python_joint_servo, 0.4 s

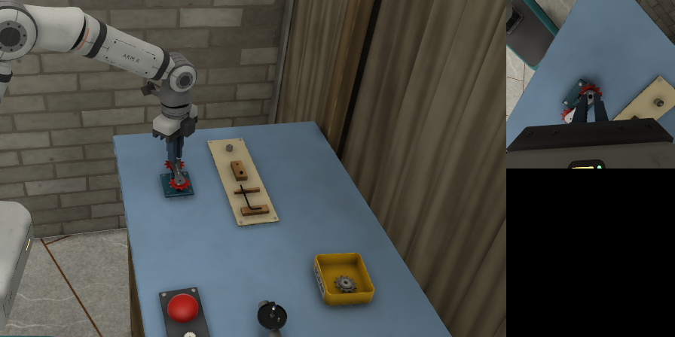R joints -29 20 102 0 58 64, 504 247 68, 1 1 -100, 57 82 1, 11. Torso joints 358. Camera 529 -864 910, 12 78 -61, 99 -7 11
arm.servo_j([-0.506, 0.344, 1.777, 0.005, 1.012, 1.109])
arm.gripper.move(0.011)
torso.move(0.358)

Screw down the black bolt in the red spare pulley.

arm.servo_j([-0.506, 0.346, 1.776, 0.008, 1.012, 0.121])
